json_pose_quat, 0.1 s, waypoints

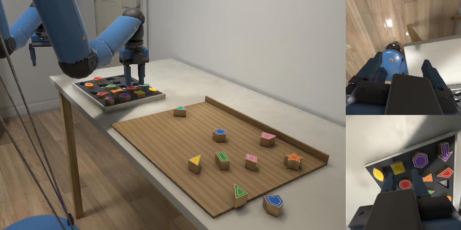R 472 -32 75, 0 1 -100, -96 29 0, 40. L 356 447 68, 0 0 -100, 87 -50 0, 94. Base. Camera -227 -974 462, 63 66 -41, 73 -68 2
{"right": {"position": [0.472, -0.032, 0.075], "rotation": [0.004, -0.598, 0.802, 0.001], "gripper": 0.040}, "left": {"position": [0.356, 0.447, 0.068], "rotation": [0.001, 0.865, 0.502, 0.000], "gripper": 0.094}, "base": [0.000, 0.000, 0.000]}

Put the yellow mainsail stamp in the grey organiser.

{"right": {"position": [0.447, -0.095, 0.074], "rotation": [0.001, -0.563, 0.826, 0.000]}, "left": {"position": [0.355, 0.447, 0.068], "rotation": [0.001, 0.869, 0.495, 0.002]}}
